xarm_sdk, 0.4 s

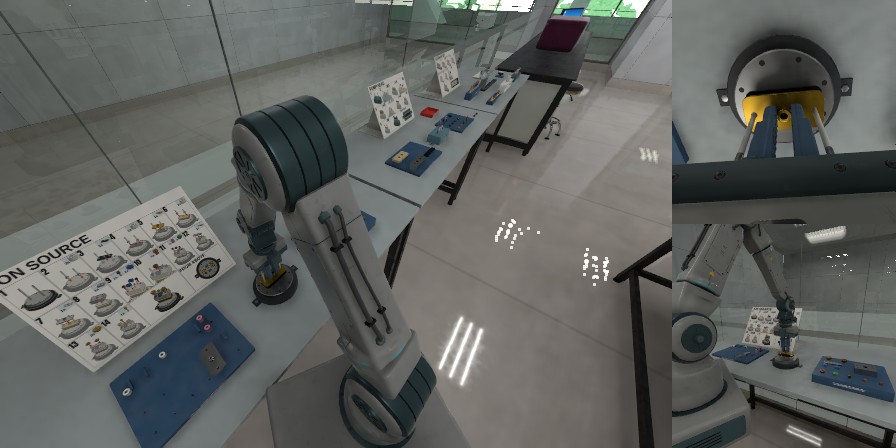R 456 145 76, 2 1 -100, 50 -87 0, 13. Base. Camera -1 120 698, 65 -26 -71, -37 -93 0
arm.set_servo_cartesian([456.3, 144.7, 76.2, 180.0, -1.3, 29.8])
arm.set_gripper_position(103)
base.move(0.0, 0.0, 0.0)

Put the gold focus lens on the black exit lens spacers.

arm.set_servo_cartesian([456.2, 145.0, 75.9, 180.0, -1.3, 29.8])
arm.set_gripper_position(219)
